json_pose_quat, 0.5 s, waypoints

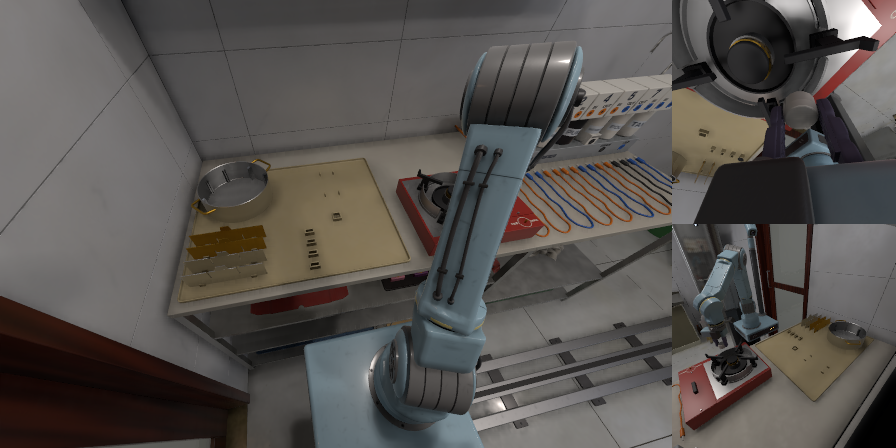R 445 -317 179, 1 0 -100, -71 -70 -1, 33. Base. Head -12 51. Camera 15 169 648, 62 -13 -77, -21 -98 0
{"arm": {"position": [0.445, -0.317, 0.179], "rotation": [0.003, -0.922, 0.386, -0.002], "gripper": 0.033}, "base": [0.000, 0.000, 0.000], "head": [-0.208, 0.882]}

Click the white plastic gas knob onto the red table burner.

{"arm": {"position": [0.393, -0.452, 0.168], "rotation": [0.002, -0.922, 0.386, -0.003], "gripper": 0.000}}
